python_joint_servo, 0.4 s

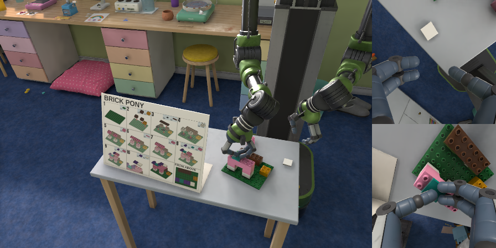R joints -16 7 91 -40 -89 -101, 522 -166 81, 1 0 -100, -43 90 -1, 0, tips 0 -4 127, 12 14 130, -12 13 130. L joints -19 -7 108 38 -109 68, 378 49 93, 15 -7 -99, -74 -67 -6, 43, tips 0 31 129, 12 -29 131, -12 -29 131. Torso joints 644. Base. Camera 1244 -96 848, -72 -26 -65, -30 95 -5
right.servo_j([-0.283, 0.118, 1.582, -0.693, -1.559, -1.770])
right.gripper.move(0.000)
right.move_thumb(0.000, -0.004, 0.127)
right.move_index(0.012, 0.014, 0.130)
right.move_middle(-0.012, 0.013, 0.130)
left.servo_j([-0.332, -0.123, 1.888, 0.657, -1.911, 1.194])
left.gripper.move(0.043)
left.move_thumb(0.000, 0.031, 0.129)
left.move_index(0.012, -0.029, 0.131)
left.move_middle(-0.012, -0.029, 0.131)
torso.move(0.644)
base.move(0.000, 0.000, 0.000)

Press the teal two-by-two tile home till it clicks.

right.servo_j([-0.283, 0.115, 1.554, -0.691, -1.542, -1.755])
right.move_thumb(0.000, -0.006, 0.129)
right.move_index(0.012, 0.008, 0.130)
right.move_middle(-0.012, 0.008, 0.131)
left.servo_j([-0.331, -0.119, 1.885, 0.657, -1.913, 1.195])
left.move_thumb(0.000, 0.030, 0.129)
left.move_index(0.012, -0.030, 0.131)
torso.move(0.643)
